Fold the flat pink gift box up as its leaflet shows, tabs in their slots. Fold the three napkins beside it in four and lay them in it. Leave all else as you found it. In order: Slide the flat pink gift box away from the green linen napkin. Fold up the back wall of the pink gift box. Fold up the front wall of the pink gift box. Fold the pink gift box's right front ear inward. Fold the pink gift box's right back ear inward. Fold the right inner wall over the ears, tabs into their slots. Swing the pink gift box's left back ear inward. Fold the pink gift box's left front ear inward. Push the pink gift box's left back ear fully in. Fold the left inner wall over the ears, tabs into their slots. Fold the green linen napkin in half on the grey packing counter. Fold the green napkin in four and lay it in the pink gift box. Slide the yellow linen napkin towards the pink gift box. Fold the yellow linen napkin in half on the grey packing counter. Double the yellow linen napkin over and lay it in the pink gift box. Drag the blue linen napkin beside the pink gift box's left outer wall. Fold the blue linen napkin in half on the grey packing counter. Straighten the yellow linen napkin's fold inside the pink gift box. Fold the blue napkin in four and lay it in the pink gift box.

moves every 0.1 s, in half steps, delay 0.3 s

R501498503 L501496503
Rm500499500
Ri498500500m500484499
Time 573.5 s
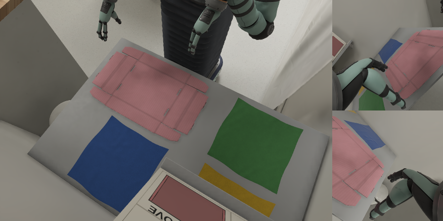C568 R443666401500600500445500417081t513490603i518589604m503590605e481663475 L526645368500600500555500583080t513510603i518411604m503410605e586657392

Ri496500500m500463488
Ri496500500m501453468
Ri497500500m502464463
Rm501484473
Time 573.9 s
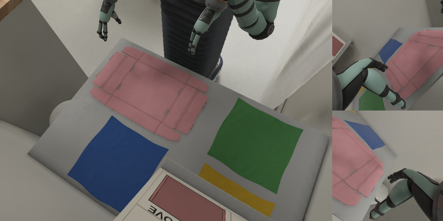C568 R443666401500600500445500417078t513490603i516589604m503572603e481663475 L526645368500600500555500583080t513510603i518411604m503410605e586657392

Rm501496488
Rm500499494
Rm500500496
Rm500500497 B504502501
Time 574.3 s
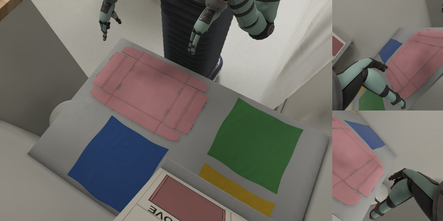C568 R443666401500600500445500417061t513489603i513589604m505537567e481663475 L526645368500600500555500583080t513510603i518411604m503410605e586657392

B516508504
R499498497 B530515507
B540520509
B545522510
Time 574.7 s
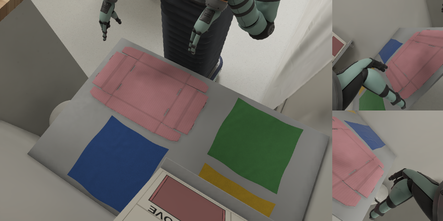C568 R443666399500600499445499416061t513489603i513589604m505537563e480663471 L526644367500600499555500584080t513510603i518411604m503410605e586657389

B544522510
B537518509
B525512506
B510505503
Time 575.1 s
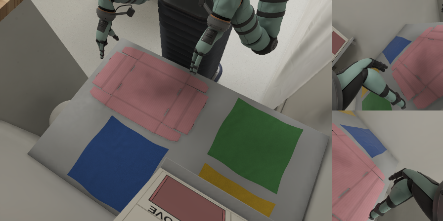C568 R442667372500600501448501415061t513489603i513589604m505537563e478663449 L526646342500600501552499585080t513510603i518411604m503410605e586657370

hold
hold
hold
hold
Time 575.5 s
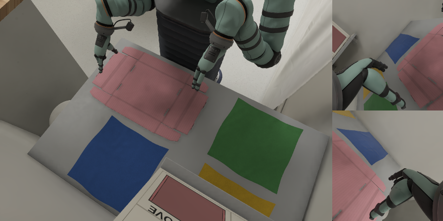C568 R443666365500600500449500414061t513489603i513589604m505537563e478664442 L527645336500600500551500586080t513510603i518411604m503410605e587657364

hold
hold
hold
hold
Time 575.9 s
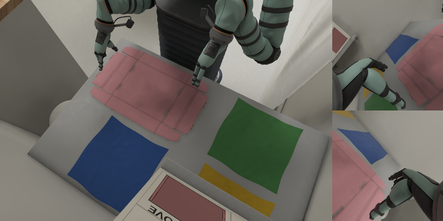C568 R442666365500600501449500414061t513489603i513589604m505537563e477663441 L527645336500600500551500586080t513510603i518411604m503410605e586657364

hold
R501508485t500503501i500498501e478500500 L487518505500512500500e507506512
R502518468t500507502i500494502m500500499e459498502 L471538504500526500500t500499500e522504513
R504520464t500502500i500499500m501500500e453496499 L465542503499530502500i500501500m500501500
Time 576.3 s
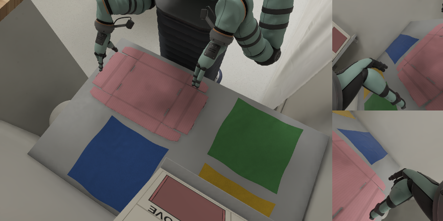C568 R443666366500600500449500414061t513489603i513589604m505537563e477663441 L527645337500600500551500586080t513510603i518411604m503410605e587657364

R503520466t500505501i500495501m501500500e454494498 L466542506499530502500t500501500i500501500m500501500
R503520466t500507502i500493502m500500499e453492495 L468544506500530500500t500500501
R505520467t500518502i500484502m500500497e454490493 L470544507500530500500t500499500m500501500
R503520466t500502498i500501498m499500500e456488490 L468544506499532502500
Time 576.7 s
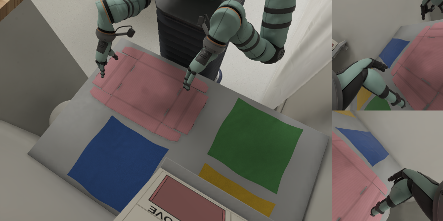C568 R443671358500600501448500414053t513494604i513583606m506537562e468663441 L520654337500600500568500573080t513510603i518412604m503411605e592657366

R503520466t500498496i500502494e457484488 L468544506499532502500t500498501i500501501m500501500
R503520466t500496493e461482485 L468544506501530503500m500501500
R503520466t500501493i500500493m500500501e462482481 L468544506502530501500m500501500
R505520467498498499500t500503493i500497493e463480480 L468544506500530500500m500501500
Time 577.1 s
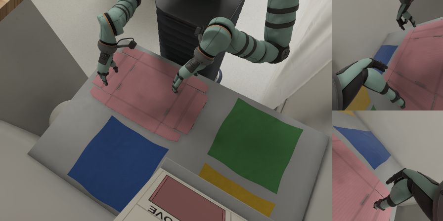C568 R444676350500600501448500414041t513502604i513576605m505537561e458660438 L513665338501600500583500555080t513509604i518412604m503412605e595656365

R503520466t499505493i499496494e469478478 L468542506499530502500t500499500i500501500
R503520466t499505493i499496494e482482473 L467544508499530502500m500501500
R505520467t500504499i500497500e494486472 L468544506500530500500i500501500m500501500
R506520465t500511499i501489498m500500498e499486470 L468542506500530500500m500501500
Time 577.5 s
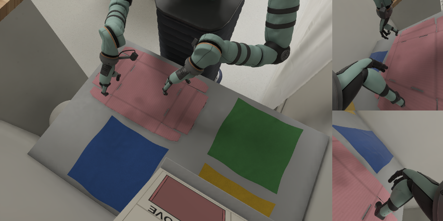C568 R445681342500600501449500414037t513505596i513573596m505537562e451655434 L506675339500600500594500535080t513508604i518413605m503413605e594656364

R504518464t500505498i500496497m501500500e495480469 L468542506501530503500m500501500
R503518466i500499496m500500501e494480468 L469542505499530502500m500501500
R504518469i500500498m500500501e491478469 L471540506500528500500
R503510481i500498499e492486480 L482524505500516500500
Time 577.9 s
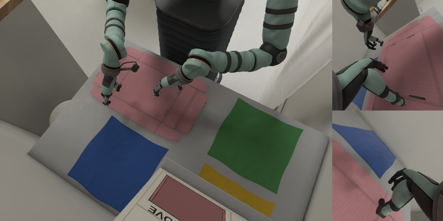C568 R446687333500600500449500414024t513514593i513565593m505537561e450652427 L498686340500600500599500512080t513507604i518414605m503414605e590655362

Rt501504499i501493499m500500499
Rt501502500i500498500m500500499
Rt501507499i501494499m500500498
Rt500499500i499502501m500500501 L501496503
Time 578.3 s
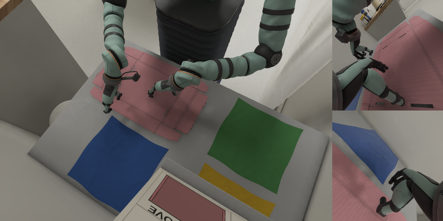C568 R446690328500600500449500414024t513514591i514563591m505537562e448649423 L494692341500600500600500499080t513507604i518414605m503414605e586655360

Ri500503501m500500501
L499496502
R501496503 L499494502
hold
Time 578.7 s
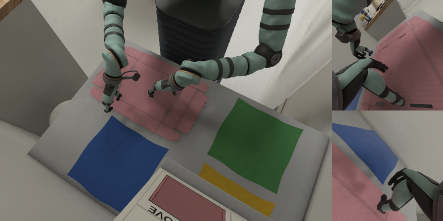C568 R446690329500600500449500414021t513516590i514562591m505537562e448649423 L494692341500600500600500499080t513507604i518414605m503414605e586655360

L501496503
hold
hold
R501508503504500497500 L501502503
R501518503506500496500 L501508503
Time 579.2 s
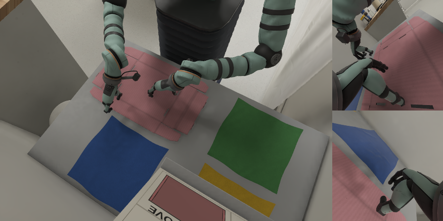C568 R446689329500600500449500414023t513514590i514564592m505537562e448649423 L494691341500600500600500499080t513507604i518414605m503414605e586655360

R501522503506500496500 L501510503
R501522503506500496500e495488488 L500510500
R501514503e487486489 L500506500
R499508502503500499500e488490492 L501502503
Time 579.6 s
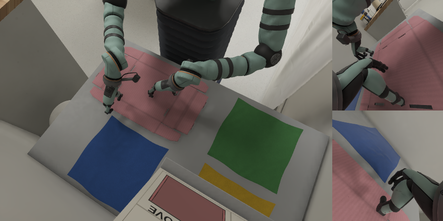C568 R446693329502600504449504414023t513514590i514564592m505537562e449649422 L494693341500600500600500499080t513507604i518414605m503414605e586655361

R501506503e495496496 L501502503
R501504503 L501502503
hold
R502498501
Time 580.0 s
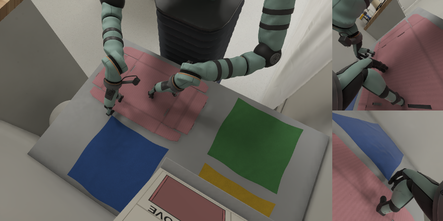C568 R446697329503600506449507414023t513514590i514564592m505537562e447647421 L494695341500600500600500499080t513507604i518414605m503414605e586655361

R502498501
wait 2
R499498502 L499500502
R499500502 L499502502
R501502503 L502502501
R501502503 L502504501
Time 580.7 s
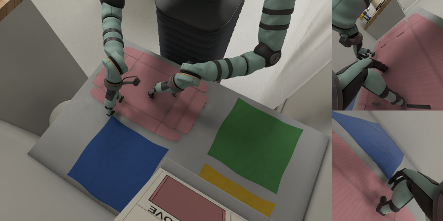C568 R446697329503600506449507414023t513514590i514564592m505537562e447647421 L494695341500600500600500499080t513507604i518414605m504415605e586656361

hold
hold
R500498500 Lm500500501
hold
